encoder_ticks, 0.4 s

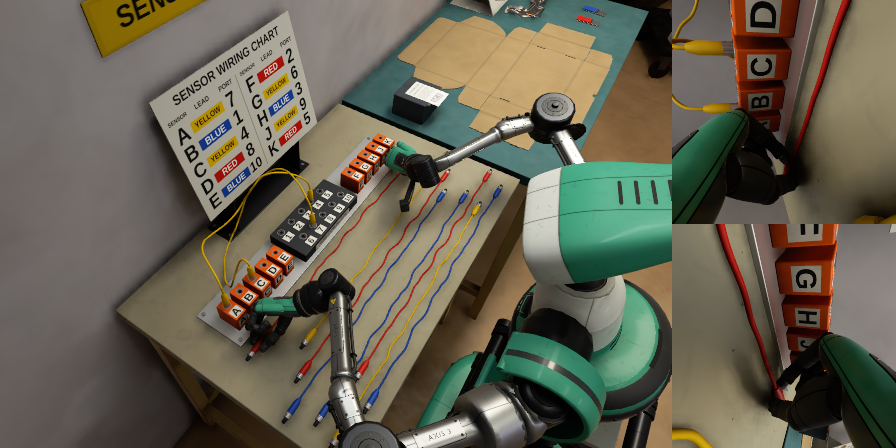R joints 125 51 -115 113 -139 92 -131, 585 -306 863, 1 -73 -69, 100 0 1, 2, tips 15 34 125, 15 59 127, 7 43 74, -10 41 66, -22 39 60. L joints 113 59 -102 113 34 -93 40, 585 345 863, 0 73 -69, -100 0 -1, 2, tips 14 -35 125, 15 -61 127, 7 -44 74, -10 -40 66, -21 -39 59. Torso joints 130. Base. Camera 224 624 1805, 34 -53 -78, -83 -55 2
3467,2631,735,3334,468,3094,553,2,15,34,125,15,59,127,7,43,74,-10,41,66,-22,39,60,3329,2725,893,3339,2435,995,2503,2,14,-35,125,15,-61,127,7,-44,74,-10,-40,66,-21,-39,59,130,0,0,2048

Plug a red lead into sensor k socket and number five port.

3466,2631,734,3332,470,3092,551,0,18,56,116,20,36,116,7,43,70,-10,41,62,-20,39,56,3328,2724,892,3337,2437,996,2502,0,17,-58,115,19,-38,116,7,-44,70,-10,-40,62,-20,-40,56,130,0,0,2048
